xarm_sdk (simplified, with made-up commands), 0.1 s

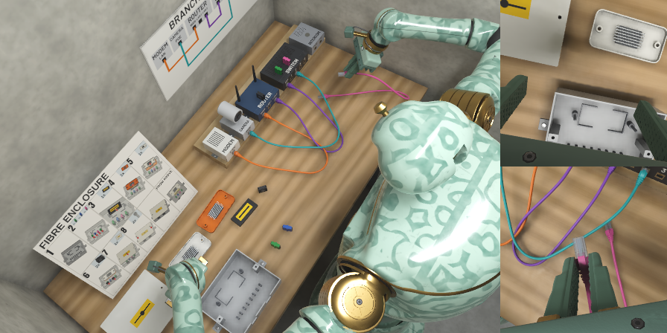R 395 -404 197, 37 30 -88, 63 -78 0, 12. L 417 385 157, 27 0 -96, 0 -100 0, 110. Base. Camera 40 399 1303, 34 -30 -89, -81 -58 -11
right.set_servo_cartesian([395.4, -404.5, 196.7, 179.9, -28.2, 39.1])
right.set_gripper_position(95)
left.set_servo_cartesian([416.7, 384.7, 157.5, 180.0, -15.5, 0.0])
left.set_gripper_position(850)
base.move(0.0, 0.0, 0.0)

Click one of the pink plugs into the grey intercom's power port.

right.set_servo_cartesian([430.2, -430.6, 223.2, 179.7, -30.0, 29.2])
right.set_gripper_position(0)
left.set_servo_cartesian([417.1, 384.7, 157.4, 180.0, -15.4, 0.0])
base.move(-0.1, 0.1, 0.0)
